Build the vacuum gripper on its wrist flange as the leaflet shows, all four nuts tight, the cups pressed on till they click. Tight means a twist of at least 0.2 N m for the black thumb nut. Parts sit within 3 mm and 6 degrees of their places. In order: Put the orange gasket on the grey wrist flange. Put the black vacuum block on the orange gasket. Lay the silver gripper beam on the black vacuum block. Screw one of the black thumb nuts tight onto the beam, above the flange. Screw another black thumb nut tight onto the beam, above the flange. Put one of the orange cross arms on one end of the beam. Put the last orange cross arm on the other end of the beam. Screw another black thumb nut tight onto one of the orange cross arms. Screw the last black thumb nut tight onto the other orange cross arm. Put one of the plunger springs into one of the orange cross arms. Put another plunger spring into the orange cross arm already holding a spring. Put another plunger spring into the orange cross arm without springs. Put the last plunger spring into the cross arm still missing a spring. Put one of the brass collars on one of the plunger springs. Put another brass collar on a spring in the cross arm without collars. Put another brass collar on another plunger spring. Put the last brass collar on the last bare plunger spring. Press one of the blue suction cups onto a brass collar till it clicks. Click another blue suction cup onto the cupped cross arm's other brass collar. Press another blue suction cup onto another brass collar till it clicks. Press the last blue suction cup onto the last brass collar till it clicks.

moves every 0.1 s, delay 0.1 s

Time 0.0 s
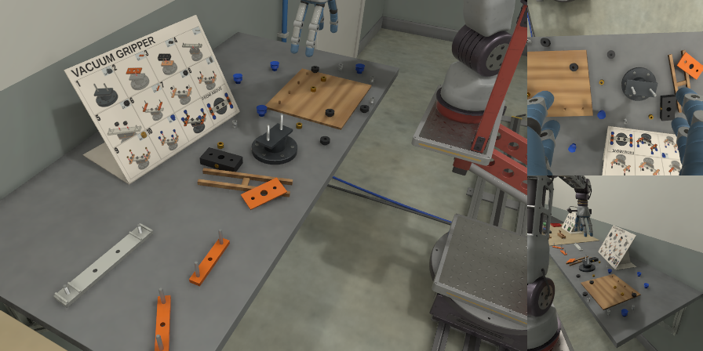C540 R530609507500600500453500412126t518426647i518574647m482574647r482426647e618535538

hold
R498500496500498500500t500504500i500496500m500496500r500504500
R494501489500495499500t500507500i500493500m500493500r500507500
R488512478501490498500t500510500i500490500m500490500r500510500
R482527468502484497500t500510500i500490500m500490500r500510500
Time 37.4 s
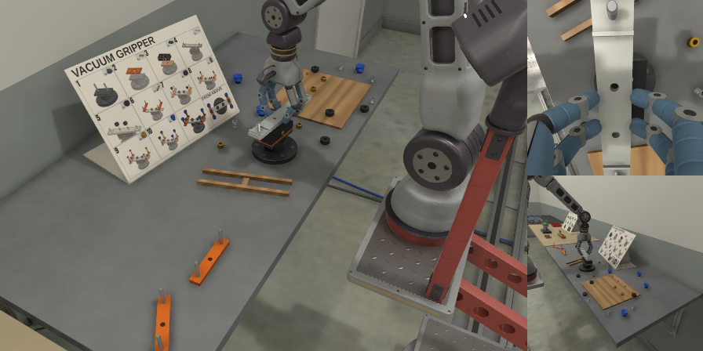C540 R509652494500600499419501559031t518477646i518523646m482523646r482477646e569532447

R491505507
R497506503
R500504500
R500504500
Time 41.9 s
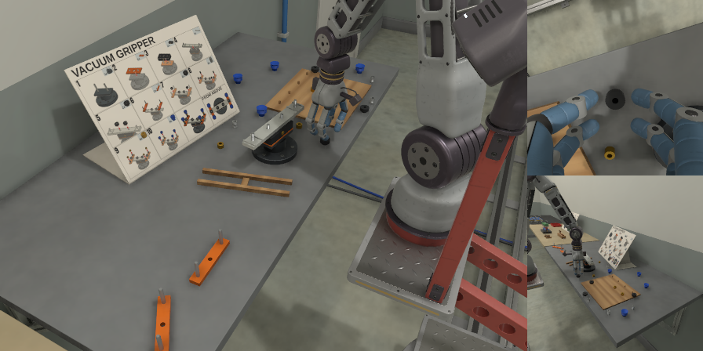C540 R541674504500600500432500427034t518475647i518525646m482525646r482474646e571534459

R501512500t500505500i500495500m500495500r500504500
R500511500t500505500i500495500m500495500r500504500
R500509500t500505500i500495500m500495500r500504500
R500507500t500505500i500495500m500495500r500504500
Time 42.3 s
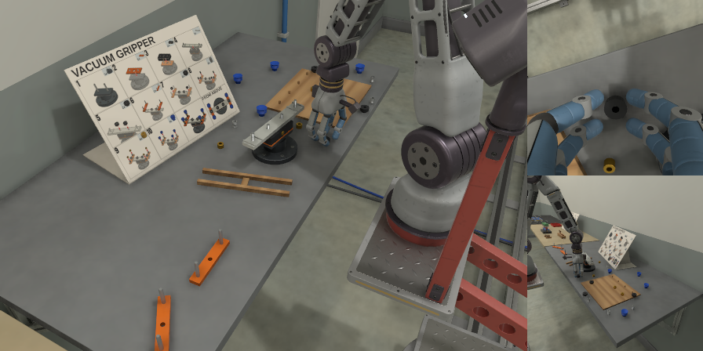C540 R541679504500600500432500427022t518482647i518519646m482519647r482478646e568536463

R500504500t500505500i500495500m500495500r500504500
Rt500505500i500495500m500495500r500504500
R500500500t500505500i500495500m500495500r500504500
Rt500505500i500495500m500495500r500504500
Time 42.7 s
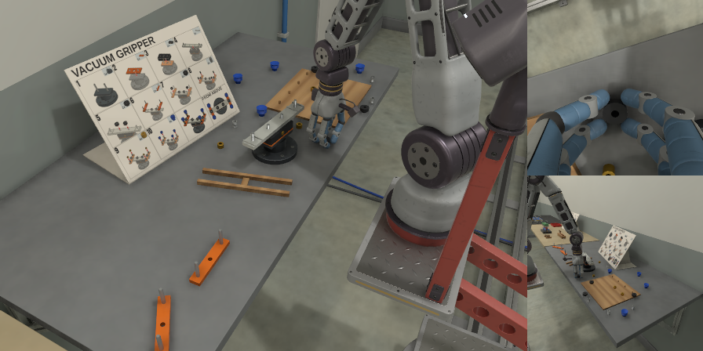C540 R540681504500600500432500427010t518488647i518514647m482513647r482483646e567537465

Rt500505500i500495500m500495500r500504500
Rt500505500i500495500m500495500r500504500
Ri500495500m500495500r500504500
Ri500500499r500504501
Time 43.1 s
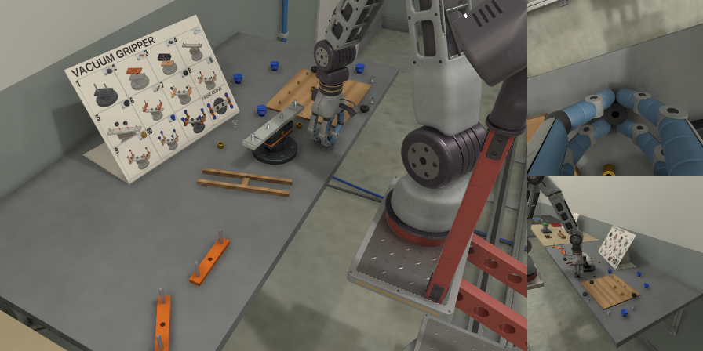C540 R541681504500600500432500427000t518493647i518509647m482508647r482487646e567536465

Ri500500499r500504500
R500499500r500505500
R500497500t500504498i500495498m500495498r500504498
R500493500t500508497i500489496m500489495r500509496
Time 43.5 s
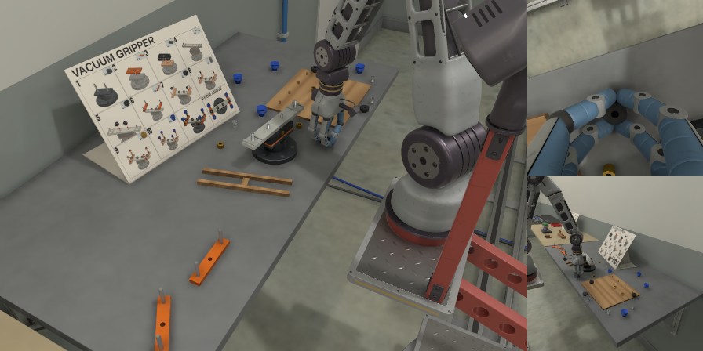C540 R541681504500600500432500427000t519494647i518509647m482506647r482491647e567536464

R500488500t500512494i500483492m500483491r500515492
R500483500t499512494i500482492m500483491r500516492
R500480500
R500481500
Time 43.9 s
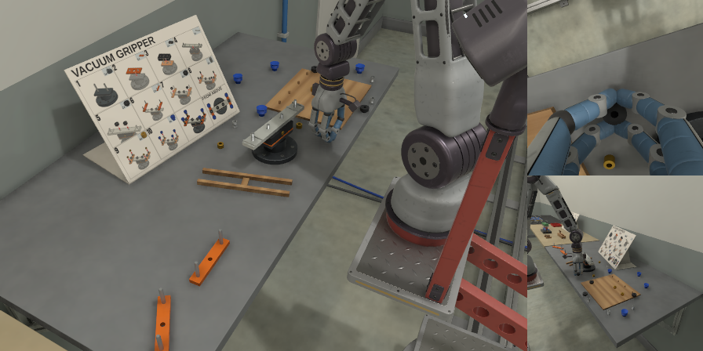C540 R541676504500600500432500427000t519496646i518507646m482502645r482495645e570535460

R500485500r500512494
R500492500
hold
hold
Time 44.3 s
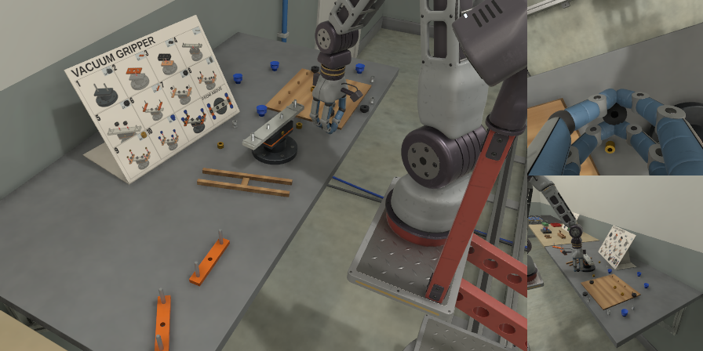C540 R541669504500600500432500427000t519496646i518507646m482501645r482495645e573533455

hold
R493493499500491500500
R485484497500481500500
R475474495500469500500
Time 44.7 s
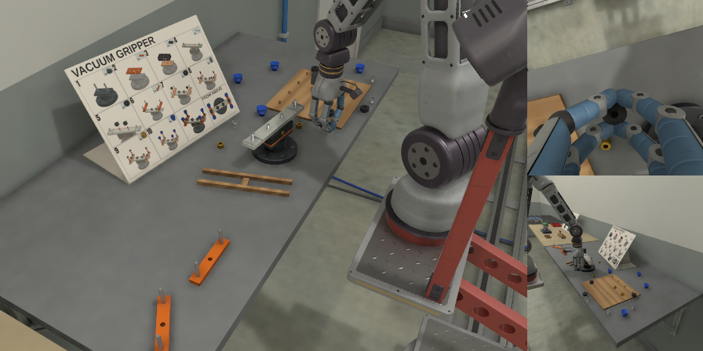C540 R539667504500600500438500421000t519496646i518507646m482501645r482495645e573533455

R467468494500459500500
R460469493500452500500
R456473492499450500500
R453480492499451500500
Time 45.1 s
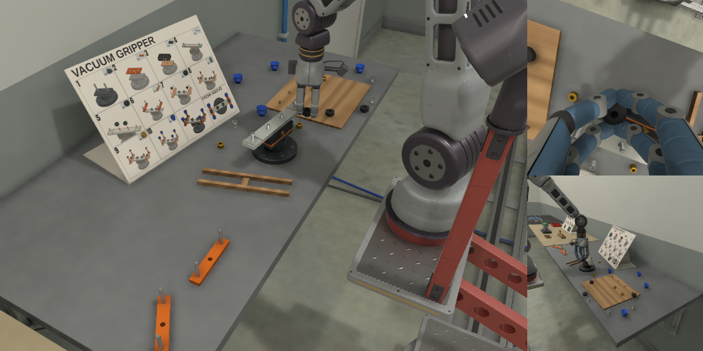C540 R524655501500600500495500400000t519496646i518507646m482501645r482495645e574531449

R454486492500454500500
R462493493500463500500
R473496495500474501500
R486499497499487501500
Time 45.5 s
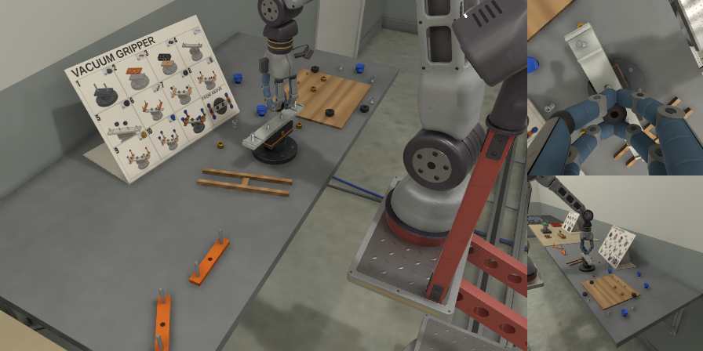C540 R507650498501600500553500415000t519496646i518507646m482501645r482495645e567533449

hold
R500501500500500500500
R500500500
hold
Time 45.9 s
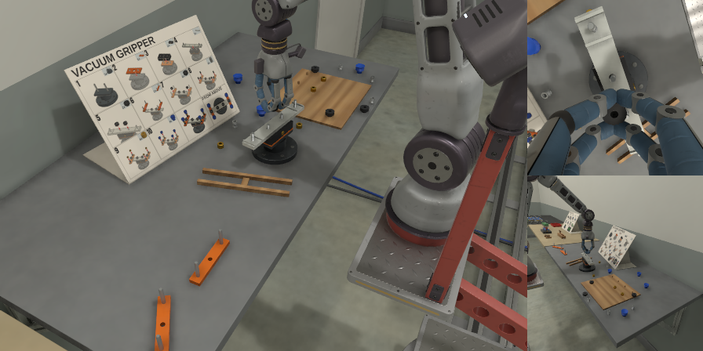C540 R505650497500600500559499419000t519496646i518507646m482501645r482495645e566533450

R501500501
R506503505
R511505509
R513507510
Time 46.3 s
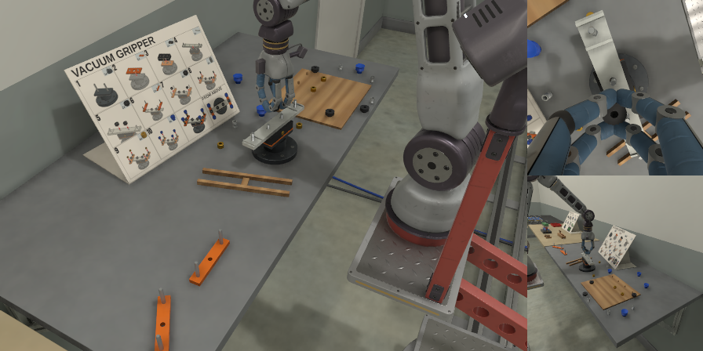C540 R506650499500600500558500419000t519496646i518507646m482501645r482495645e566533450

R513507509
R509508506
R503508502
R500508500
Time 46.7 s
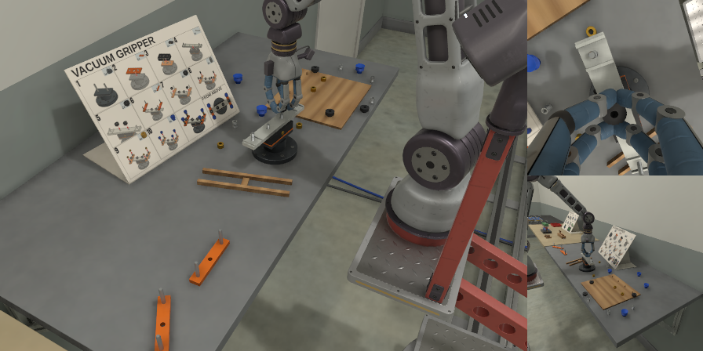C540 R510654502500600500558500419000t519496646i518507646m482501645r482495645e566533452

R500507500
R500507500
R500506500
R500504500
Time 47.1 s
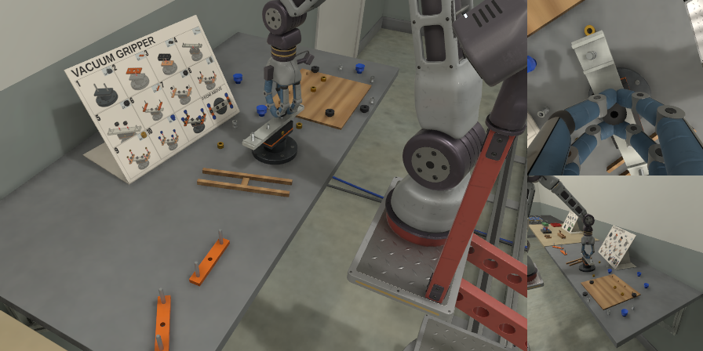C540 R510657502500600500558500419000t519496646i518507646m482501645r482495645e565534453

hold
hold
R500500500500523500500t499513493i500480490m500484491r500515492
R500500501500546500500t499515492i500478488m500481489r500518490
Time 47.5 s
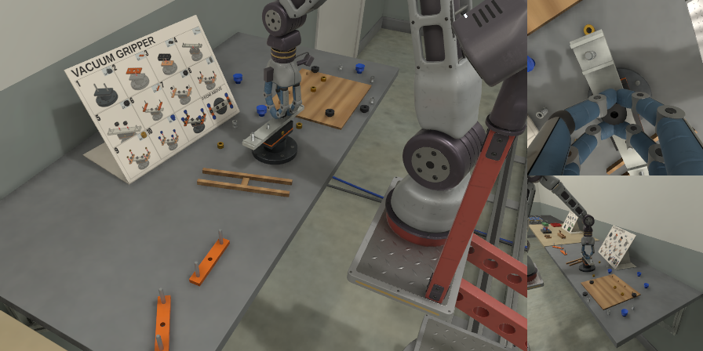C540 R510657502500600500556500417000t519496646i518507646m482501645r482495645e564534454

R500500501500556500500i500477488
R500500501500557500500
R500500500500557500500
R500500500500557500500m500479488r500518491
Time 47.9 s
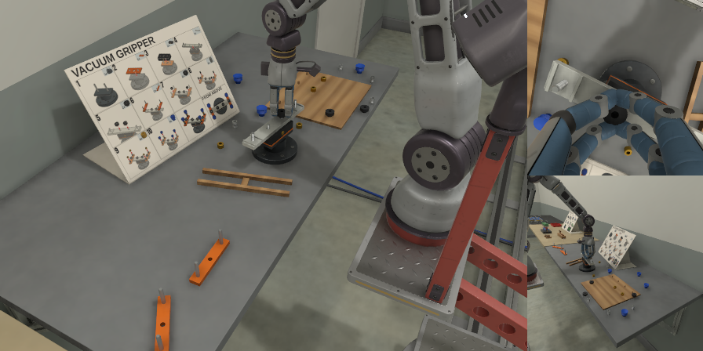C540 R510657502500600499478500402000t519498646i518504645m482502646r482496644e564534454

R500500501500557500500t499514492
R500500501500558500500
R500500500501558500500
R500500500501557500500
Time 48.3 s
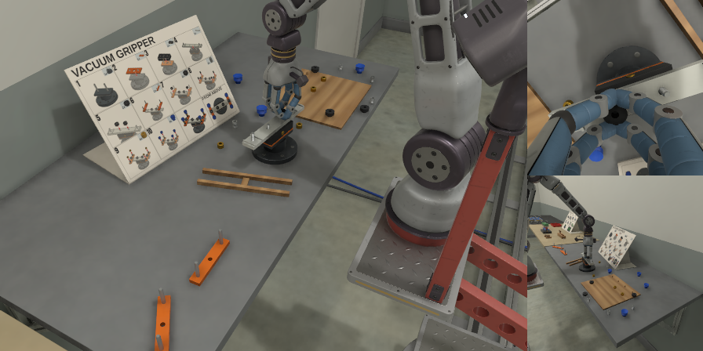C540 R510657502500600499419500442000t519498646i518504646m482503646r482496644e564534454

R500500500500557500500
R500500500500557500500
R500500500500557500500
R500500500500557500500
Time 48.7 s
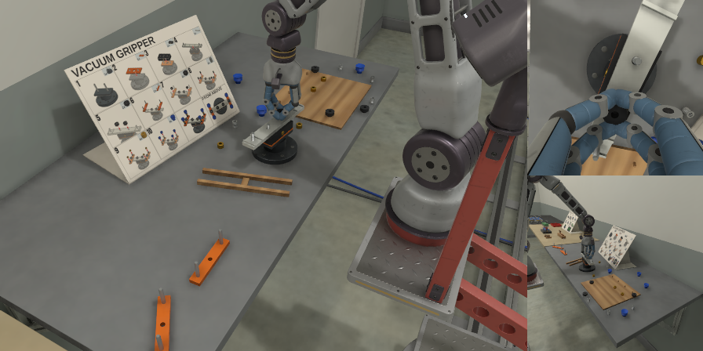C540 R510657502500600500405500531000t519498646i518504646m482502646r482496645e564534454

R500500500500558501500
R500500500500558501500
R500500500500557500500
R499500500500557500500
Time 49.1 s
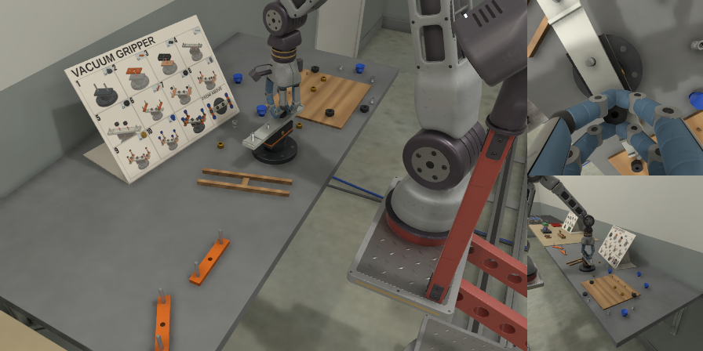C540 R510657502500600500460500592000t519498646i518504646m482502646r482496645e564534454

R499500500500557500500
R499500500500557500500
R499500500500557500500
R499500500500558500500
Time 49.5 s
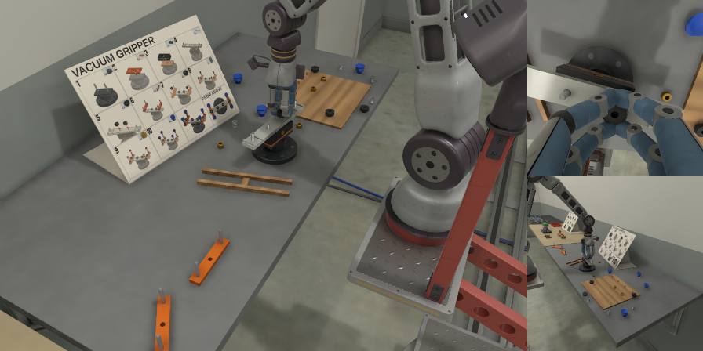C540 R510657502500600499541500591000t519498646i518504646m482502646r482496645e564534454

R499500500500558500500
R499500501501557500500
R499500501501557500500
R499500500500557500500
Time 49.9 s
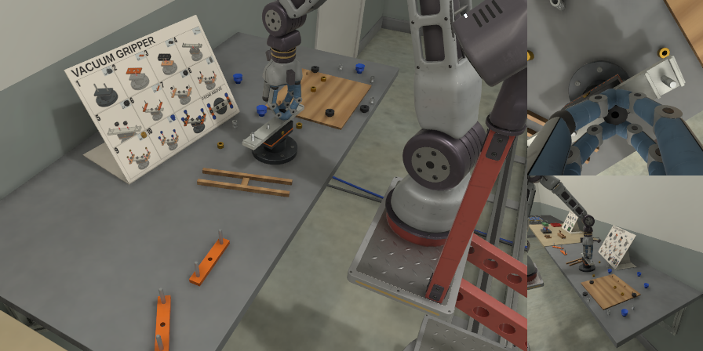C540 R510657502500600500595500531000t519498646i518504646m482503646r482497645e564534454

R500500500500557500500
R500500501500554500500t499513493i500480489m500479487r500517491
R500499501500534500500
R500500500500513500500
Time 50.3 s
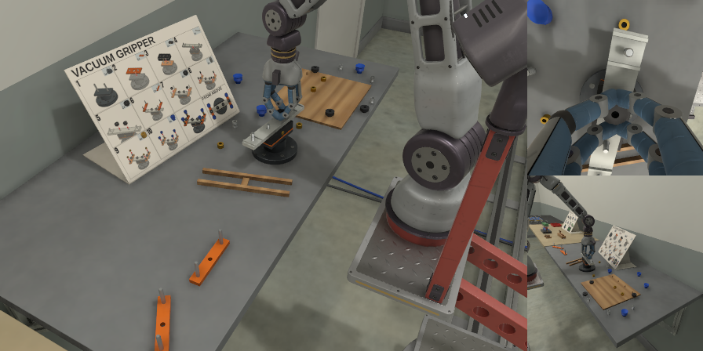C540 R510657502500600499589500455000t519498646i518504646m482503646r482497645e564534454

hold
Rm500479488
hold
R499500501500499500500t499508495i500486492m500486492r500511494
R500500501500495500500t499497499i500499498m500500498r500500499
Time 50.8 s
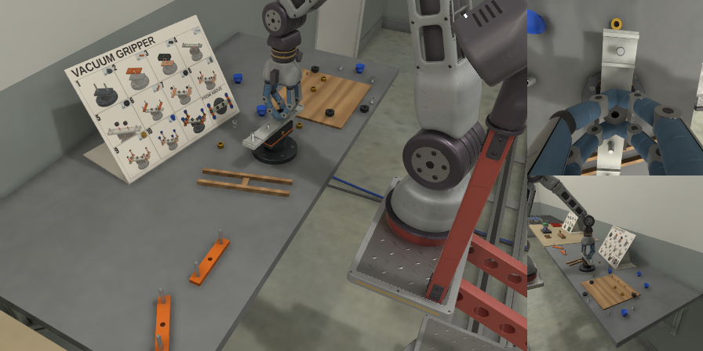C540 R510657502500600499587500451000t519498646i518504646m482503646r482496645e564534454

R500499500500476500500t499490501i500508501m500509501r500492502
R500499500500455500500t499488502i500509501m500511501r500490502
R499499501500445500500t499489502i500509502m500512502r500490502
R500500500500443500500i500507501m500511501r500493501
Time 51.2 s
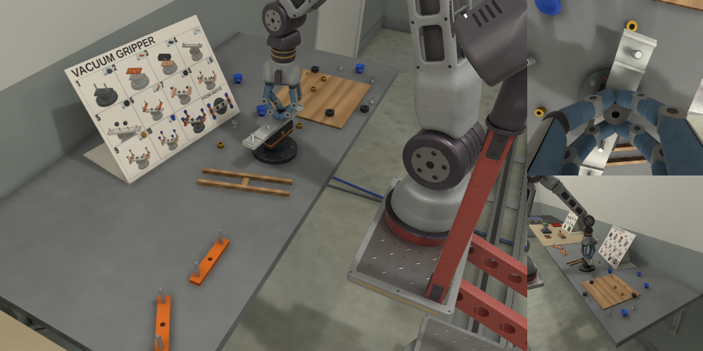C540 R510657502500600499598500482002t519491646i518509646m482507645r482492646e564534454

R501500500500443500500t500499500i500502500m500507501r500498500
R501500500500443500500t500501500m500502500
R500500500500443500500i500498500m500498500r500501500
R500500500500443500500m500496500r500501500
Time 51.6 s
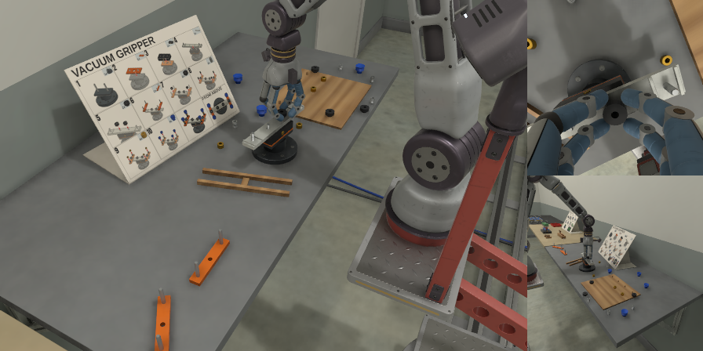C540 R510657502500600500579500561013t518486647i518514647m482517647r482486646e564534454

R500500500500443500500i500499500
R500500500500443500500
R500500500499443500500
R500500500499443500500
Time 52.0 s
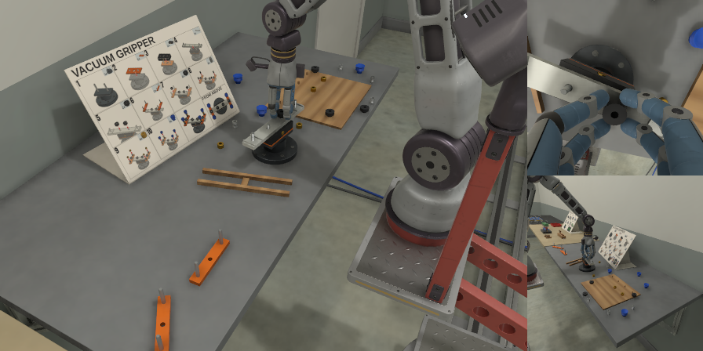C540 R510657502500600500519500598011t518486647i518513647m482513647r482487646e564534454

R500501500500443500500
R500500500500443500500
R500500500500443500500
R500500500500443500500
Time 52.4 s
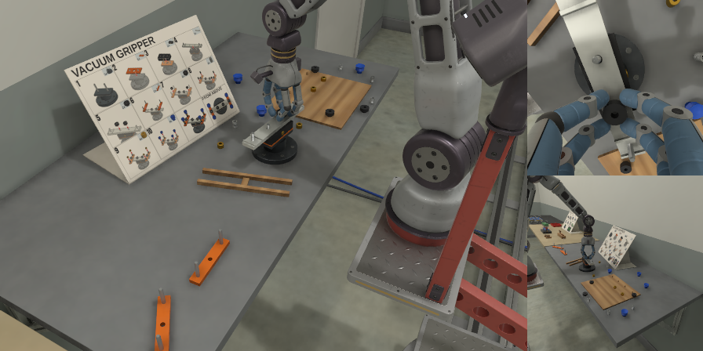C540 R510657502500600500432500573010t518486647i518513647m482513647r482487646e564534454

R500500500500443500500
R500500500500443500500
R500500500500443500500
R500500500500443500500
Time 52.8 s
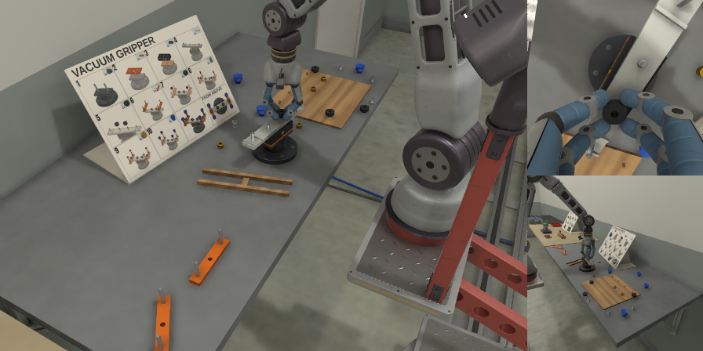C540 R510657502500600500400500498010t518486647i518513647m482513647r482487646e564534454

R500500500500443500500
R500500500500443500500
R500500500500443500500
R500500500500443500500
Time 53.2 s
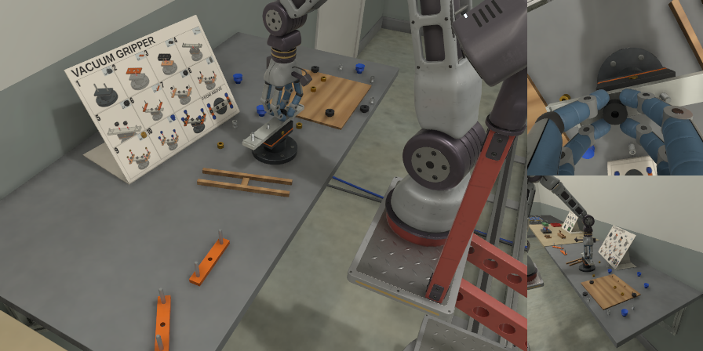C540 R510657502500600500427500432010t518486647i518513647m482513647r482487646e564534454

R500500500500443500500
R500500500500443500500
R500500500500442500500
R500500500500446500500
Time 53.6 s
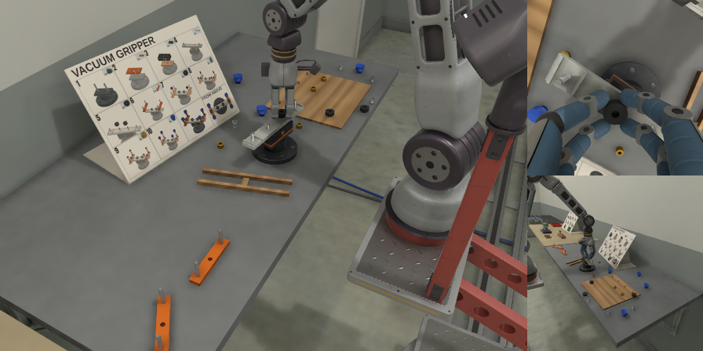C540 R510657502500600499511499401010t518486647i518513647m482513647r482487646e564534454

R500500500501466500500
hold
R500500500500498500500
hold
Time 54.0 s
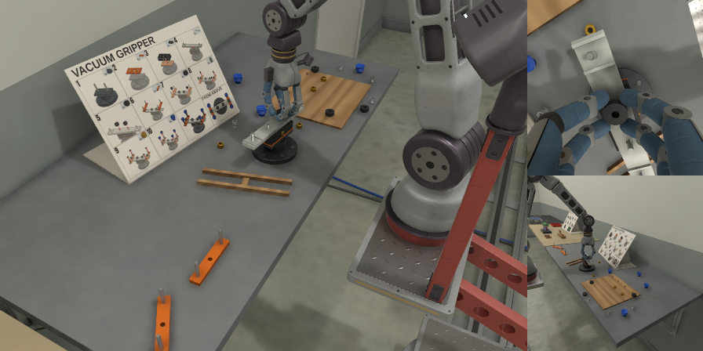C540 R510657502500600500559500419010t518486647i518513647m482513647r482487646e564534454

hold
R500500500500501500500t500502500i500498500m500498500r500501500
R500500500500502500500t500505500i500495500m500495500r500504500
R500500500500504500500t500505500m500495500
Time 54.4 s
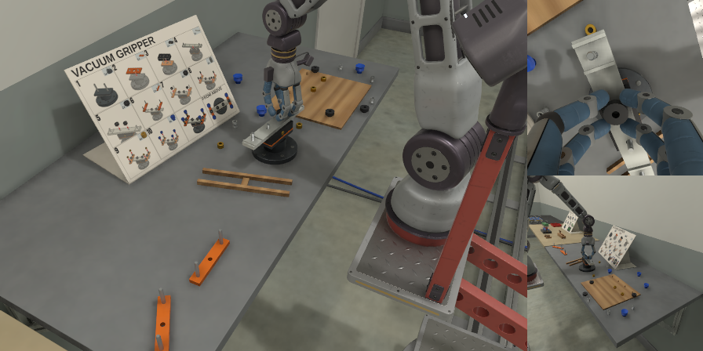C540 R510657502500600500559500419010t518487647i518513647m482513647r482487646e564534454

R500500500500510500500t500505500i500495500m500495500r500505500
R500500500500528500500t500505500i500499500m500494500r500505500
R500500500500546500500t500505500r500505500
R500500500500554500500t500502499i500498499m500497498r500501499
